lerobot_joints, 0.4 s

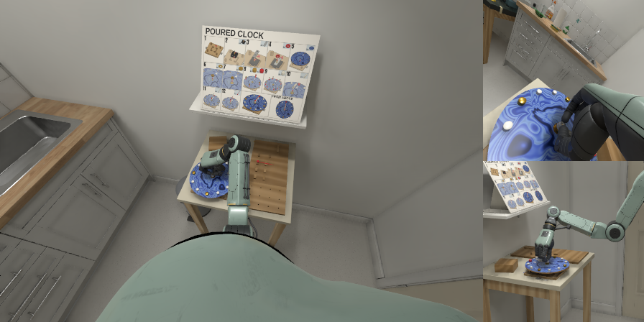R joints 18 21 89 39 -98 -70, 623 -35 58, 5 3 -100, 47 88 5, 0, tips 21 41 129, 25 67 131, 8 53 81, -13 50 72. Torso joints 710. Base. Head -17 53. Camera 102 -22 822, 58 -18 -80, -30 -96 0
{"j1.pos": 18.0, "j2.pos": 21.1, "j3.pos": 89.4, "j4.pos": 39.1, "j5.pos": -97.8, "j6.pos": -70.2, "grip.pos": 0, "thumb_x.pos": 21.4, "thumb_y.pos": 41.4, "thumb_z.pos": 129.3, "index_x.pos": 24.7, "index_y.pos": 67.4, "index_z.pos": 130.7, "middle_x.pos": 8.2, "middle_y.pos": 53.1, "middle_z.pos": 80.6, "ring_x.pos": -13.4, "ring_y.pos": 50.5, "ring_z.pos": 71.7, "t1.pos": 709.5, "forward.pos": 0.0, "left.pos": 0.0, "turn_left.pos": 0.0, "pan.pos": -17.2, "tilt.pos": 52.7}

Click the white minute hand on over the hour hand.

{"j1.pos": 18.1, "j2.pos": 21.0, "j3.pos": 89.4, "j4.pos": 39.0, "j5.pos": -97.8, "j6.pos": -70.3, "grip.pos": 0, "thumb_x.pos": 21.4, "thumb_y.pos": 44.4, "thumb_z.pos": 128.3, "index_x.pos": 24.7, "index_y.pos": 65.4, "index_z.pos": 129.7, "middle_x.pos": 8.2, "middle_y.pos": 53.1, "middle_z.pos": 80.7, "ring_x.pos": -13.5, "ring_y.pos": 50.3, "ring_z.pos": 71.0, "t1.pos": 709.6, "forward.pos": 0.1, "left.pos": 0.0, "turn_left.pos": 0.0, "pan.pos": -17.1, "tilt.pos": 52.7}
